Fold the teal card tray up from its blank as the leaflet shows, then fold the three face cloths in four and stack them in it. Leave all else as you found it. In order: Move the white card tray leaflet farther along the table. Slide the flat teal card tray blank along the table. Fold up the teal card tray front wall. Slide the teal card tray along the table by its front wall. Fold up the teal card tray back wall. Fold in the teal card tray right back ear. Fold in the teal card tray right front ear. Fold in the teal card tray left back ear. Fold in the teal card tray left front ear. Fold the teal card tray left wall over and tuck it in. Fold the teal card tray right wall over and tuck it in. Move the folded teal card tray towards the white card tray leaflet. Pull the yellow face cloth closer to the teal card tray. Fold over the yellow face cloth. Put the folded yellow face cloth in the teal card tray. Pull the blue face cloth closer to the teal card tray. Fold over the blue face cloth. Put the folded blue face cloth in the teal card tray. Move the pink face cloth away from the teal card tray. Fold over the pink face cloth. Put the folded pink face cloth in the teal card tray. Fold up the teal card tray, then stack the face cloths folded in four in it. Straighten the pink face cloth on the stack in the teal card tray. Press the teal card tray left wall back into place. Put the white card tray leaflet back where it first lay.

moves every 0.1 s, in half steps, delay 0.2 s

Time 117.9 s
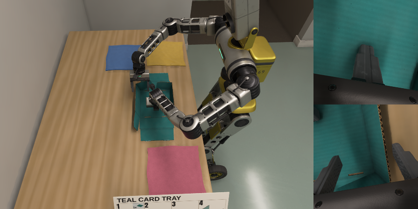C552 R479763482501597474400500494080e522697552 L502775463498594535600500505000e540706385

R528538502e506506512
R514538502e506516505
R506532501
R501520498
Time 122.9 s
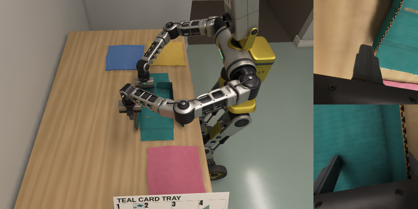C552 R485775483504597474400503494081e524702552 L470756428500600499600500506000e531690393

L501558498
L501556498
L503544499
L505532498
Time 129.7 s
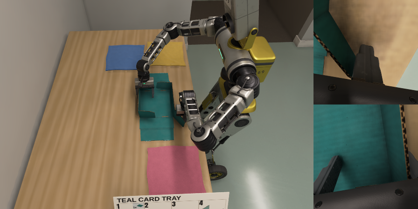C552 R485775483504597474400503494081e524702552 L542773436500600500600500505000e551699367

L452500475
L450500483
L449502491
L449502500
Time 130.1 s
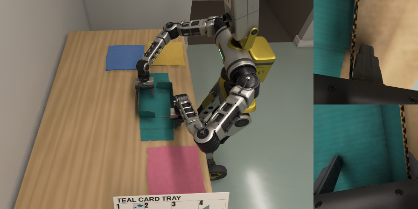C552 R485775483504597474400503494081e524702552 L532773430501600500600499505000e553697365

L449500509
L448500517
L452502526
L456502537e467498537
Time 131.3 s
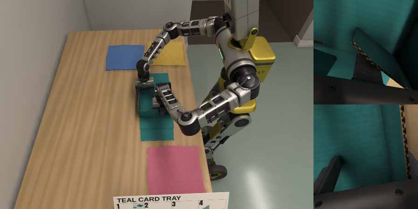C552 R485775483504597474400503494081e524702552 L512773452501600500600499505000e536700387

L530502539
L535502534
L530502525
L521502512
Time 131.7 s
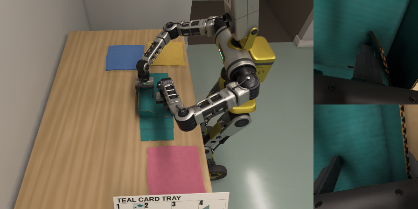C552 R485775483504597474400503494081e524702552 L518773461500600500600500505000e534702393

L509502504
L498500499500500500500
L475500484e501488489
L453500464e503484479
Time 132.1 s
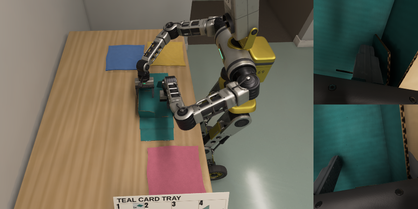C552 R485775483504597474400503494081e524702552 L521773462500600500600500505000e534702394

L452498451e508486468
L465496444e514488460
L482490440e518482453
L495482440e522480448
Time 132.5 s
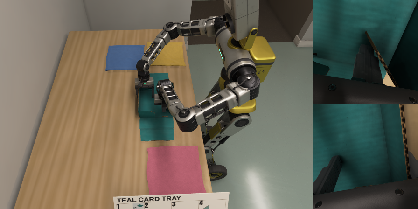C552 R485775483504597474400503494081e524702552 L512773452500600500600500505000e536699387

L509468438
L518460438
L514474460
hold
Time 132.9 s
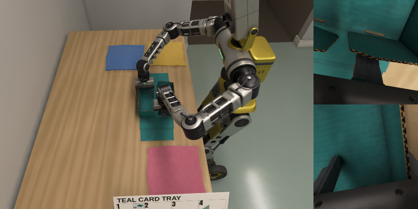C552 R485775483504597474400503494081e524702552 L514766439500600500600500505000e542694375

hold
hold
hold
L497488492500494500500
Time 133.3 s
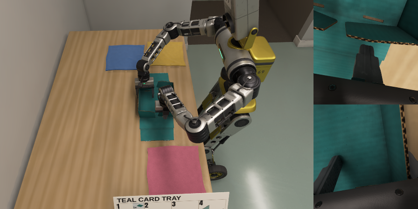C552 R485775483504597474400503494081e524702552 L515765437500600500600500505000e543693373

L497476483500488500500
L497464474500482500500
L498460472501478498500
L498476481501484498500
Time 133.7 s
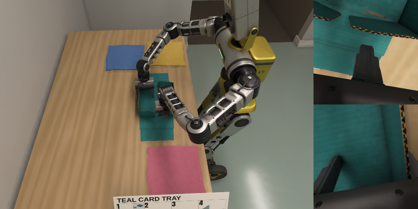C552 R485775483504597474400503494081e524702552 L515760434500600500599500514000e545691370

L499494493
hold
hold
L494500493500488500540
L494500484500474500540
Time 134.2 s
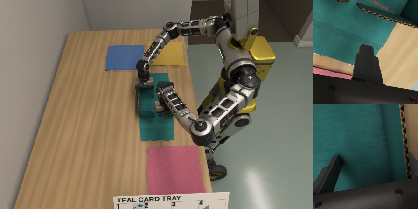C552 R485775483504597474400503494081e524702552 L515756431500600500598500521000e547689368

L493500481501468498540
L491502482501468498540
L488502483501468498540
L489502486501468498519
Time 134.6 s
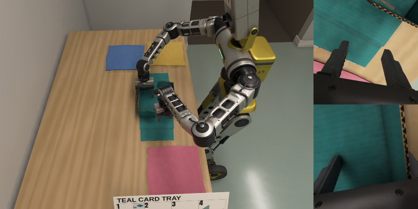C552 R485775483504597474400503494081e524702552 L514756428501600501592499539068e549689366

L489504486501470498500e504498495
L486504487501470498500e505498494
L485504489501468498500e504500495
L487504490501468498500e504500495
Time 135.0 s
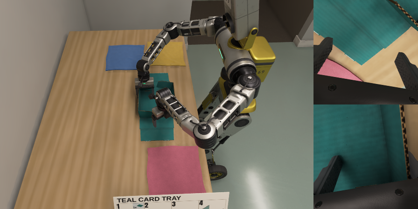C552 R485775483504597474400503494081e524702552 L512757425501600502580498560100e550689365

L486504491501468498500e504502495
L486504491501468498500e504504497
L486506491501468498500e504504497
L488506492501468498500e500500500
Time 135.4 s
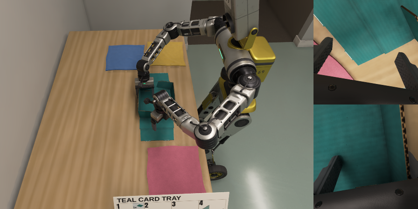C552 R485775483504597474400503494081e524702552 L509757423502600503563496578100e551690365

L488506492501470498500
L490506493500470500500
L492510494500468500500
L490514493500468500500
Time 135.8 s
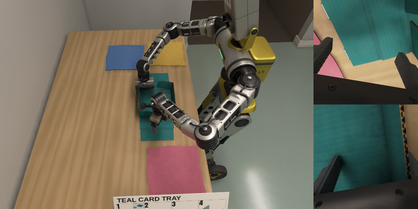C552 R485775483504597474400503494081e524702552 L507758421502600504542495591100e551690364

L490518493500468500500
L492524494500468500500
L494532495500470500500
L494538495500470500500
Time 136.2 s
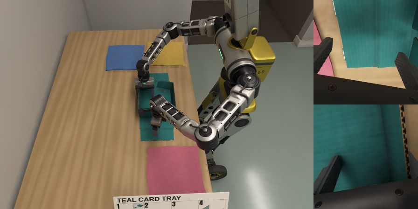C552 R485775483504597474400503494081e524702552 L505761419501600505518495598100e552693364

L497542496500474500500
L496542498500482500500
L498538499500492500500
L498530499
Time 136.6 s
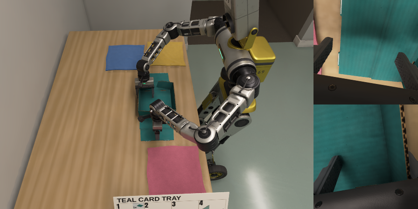C552 R485775483504597474400503494081e524702552 L504769419500600505497495600100e552697365

L498516499
hold
L499502502
hold
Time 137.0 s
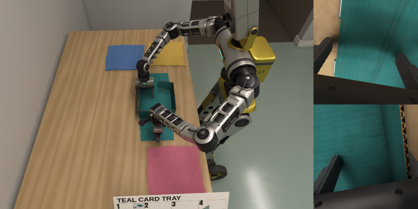C552 R485775483504597474400503494081e524702552 L504774418500600505495495600100e552699366

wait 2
L498504504
L497508505
L497510505
L496508503
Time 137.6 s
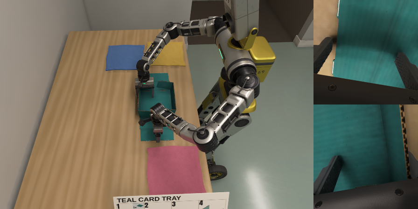C552 R485775483504597474400503494081e524702552 L504775419500600505495495600100e552699366

L498506504
L497504505
L498504508
L498502510e494496504
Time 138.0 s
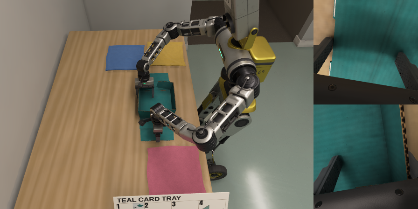C552 R485775483504597474400503494081e524702552 L504776420500600504495496600100e551700367

L498502510
hold
hold
L498496508504500500500
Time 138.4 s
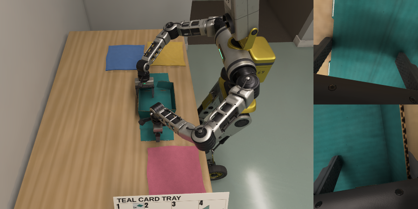C552 R485775483504597474400503494081e524702552 L504776420500600503495497600101e550699368

L498492508
L498490508
L498488508
L498486510
L499484511
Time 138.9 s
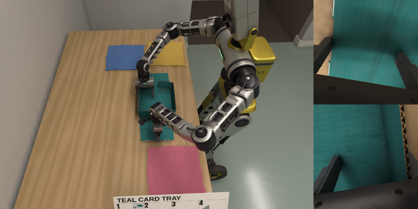C552 R485775483504597474400503494081e524702552 L504774420500600504495496600101e550698367

L498482513
L498482513
L499482515
L499480517
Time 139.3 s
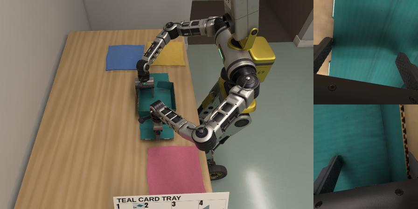C552 R485775483504597474400503494081e524702552 L504771421500600504494496600101e550697367

L498480519
L499482522
L499490517
hold
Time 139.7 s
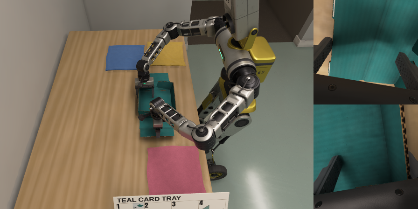C552 R485775483504597474400503494081e524702552 L504767422500600503494497600102e549695367

hold
L498498504
L498496495
L500496482
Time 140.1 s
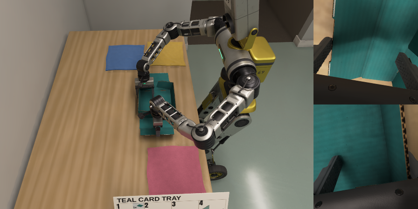C552 R485775483504597474400503494081e524702552 L504765423500600504494496600101e550695367

L499496473
L499500479
L499502493
hold
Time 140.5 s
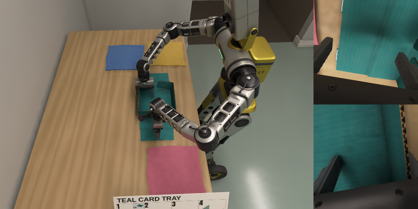C552 R485775483504597474400503494081e524702553 L504765418500600505495495600100e552694364

hold
hold
L499500488498500499460
L499502475498500499460
L500504462498500499460
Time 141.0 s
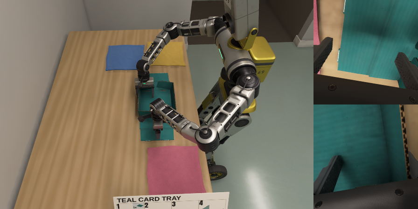C552 R485775483504596474400503494081e524702552 L504764417500600505495495600089e553694364

L501506452497500501460e520488481
L502510448496500500460
L501516452496500500479
L500532467496500500500
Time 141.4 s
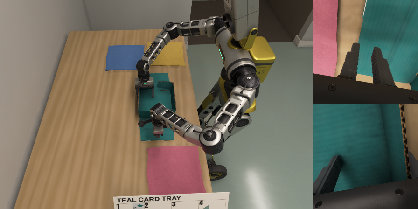C552 R485775483504597474400503494081e524702552 L505765408500600502495498600008e557692360

L499542484496500498500
L497540496
L498530499
L500516500
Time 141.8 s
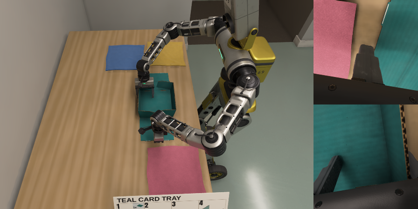C552 R485775483504597474400503494081e524702553 L505773403500600500495500600000e558695360

hold
hold
hold
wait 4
L497496516504500500500
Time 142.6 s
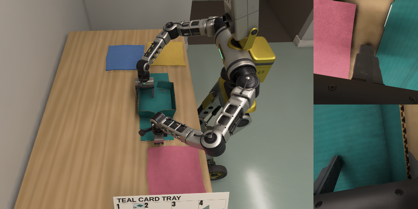C552 R485775483504597474400503494081e524702552 L506775403500600500495500600000e558696360

L496492531508498502500
L496492536509498500500
L496494531509500500500
L497496521
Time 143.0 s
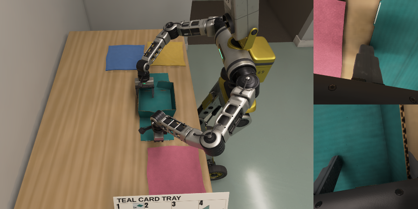C552 R485775483504597474400503494081e524702552 L505773408500600505494495600000e557696361

hold
hold
hold
hold
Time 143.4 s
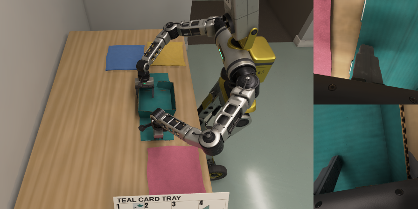C552 R485775483504597474400503494081e524702552 L505773411499600507494493600000e557697361

hold
L498504499
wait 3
L500504504503500499540
L500508509503500499540
L499512511500500500539
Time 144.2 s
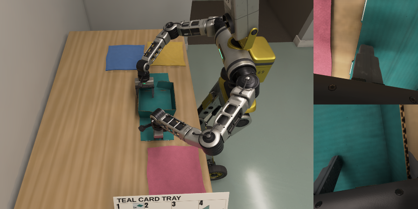C552 R485775483504597474400503494081e524702552 L505773411499600507494493600000e557697361

L498510510500500500500
L497506505
hold
hold
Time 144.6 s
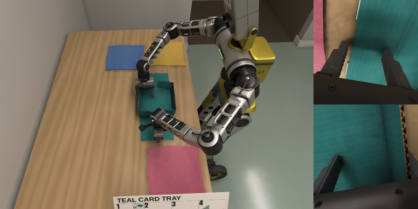C552 R485775483504597474400503494081e524702552 L505775413499600508494492599053e556698362

L499508502
L498514504
L499510506
L498506508
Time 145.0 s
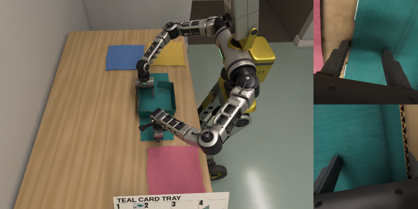C552 R485775483504597474400503494081e524702552 L505776414499600508494492599054e556698363

L497506512
L498504514503502499500
hold
L498504510
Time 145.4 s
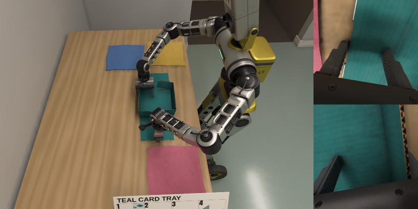C552 R485775483504597474400502494081e524702552 L505776414500600507494493600055e555699364

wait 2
L498500510
L498496510
L498490510
L498488510
L498486510
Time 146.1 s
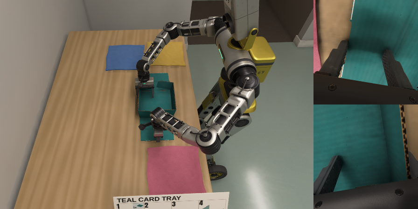C552 R485775483504597474400503494081e524702552 L505775415500600507494493600055e555698364

L497484512e499488497
L498482514e496486500
L498480514
L499480517
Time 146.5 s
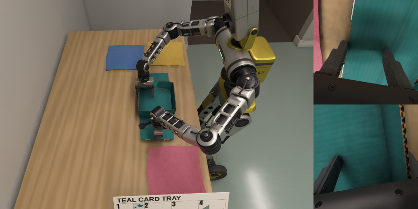C552 R485775483504597474400503494081e524702552 L505772415500600507494493600055e554696363

L498482519
L497482521
L497480525
L496482527
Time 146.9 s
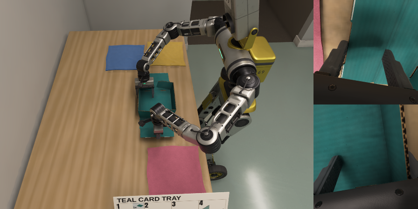C552 R485775483504597474400503494081e524702552 L505768416500600507494493600056e554695363

L496484527
L497484530
L496486531
L497488534
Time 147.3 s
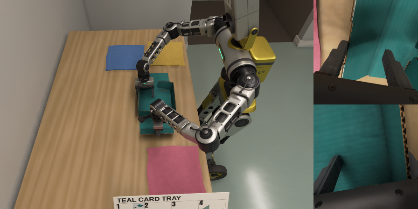C552 R485775483504597474400503494081e524702552 L505764419500600506494494600056e552693364

L498490532
L497492530
L497492530
L496494527
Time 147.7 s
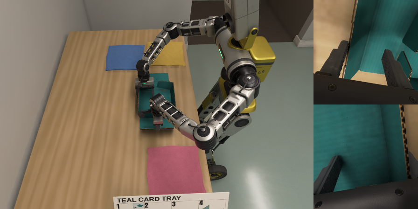C552 R485775483504597474400503494081e524702552 L504760425500600507494493600054e549693367

L497496525
L497498516
hold
hold
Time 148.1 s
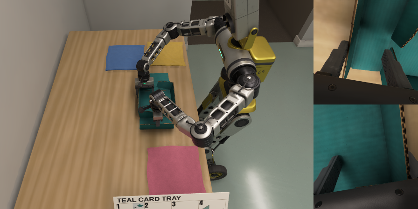C552 R485775483504597474400503494081e524702552 L504759430500600508495492600054e547693369

L498508499500500500460
L499516493496500500460
L498524486492500498460
L498526486491500500484
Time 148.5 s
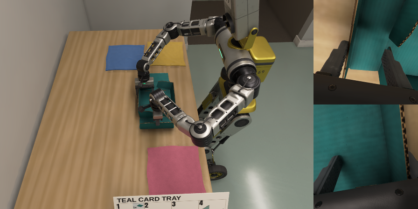C552 R485775483504597474400503494081e524702552 L504760430500600507495493600031e547694369

L497524488493500501500
L498526490496500500500
L498528495
R498524499 L498526499501498498500
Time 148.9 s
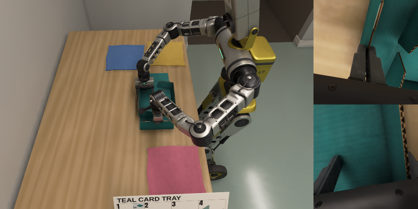C552 R485775483504597474400502494081e524702552 L504762426499600501495499600003e547694370

hold
hold
L497524501
L497518501501500498500
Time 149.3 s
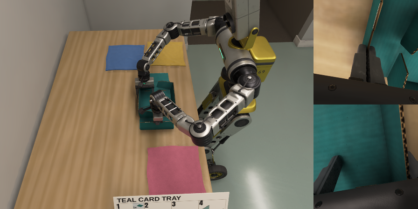C552 R485775483504596474400502494081e524702552 L504762426499600500495500600002e547694370

L498512504
L497504505501498498500
L497496507498498499500
L498486510e489484508
L498478514499500497500e490482506
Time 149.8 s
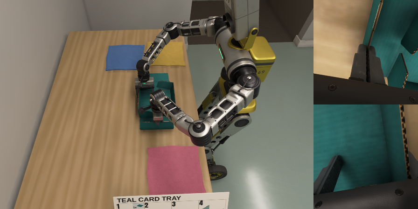C552 R485775483504597474400503494081e524702552 L504761426500600497495503600002e546694370

L498474519
L496474522500498500500
L496474527498498499500
L496474531500500500500
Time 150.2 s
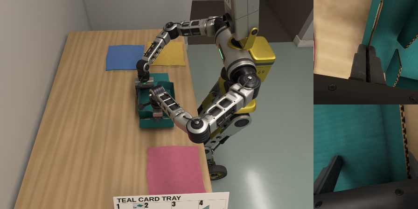C552 R485775483504597474400503494081e524702552 L504756428500600494495506600003e543690373

L495474533500500500500
L495478535500500500500
L495482538500498500500
L495486538499498502500
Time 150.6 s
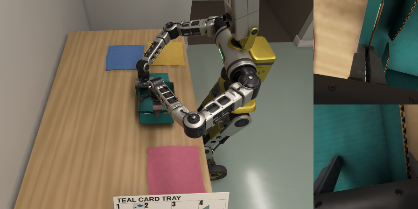C552 R485775483504597474400503494081e524702552 L504750434501599490495510599004e539688378

L495490538499500502500
L495494535500500500500
L494496531502500501500
L494498526
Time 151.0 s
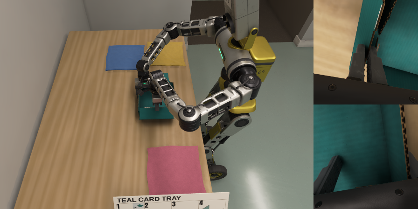C552 R485775483504597474400503494081e524702552 L504747441501599486495514599006e535687384

L494502522502500501500
L495504515
hold
hold
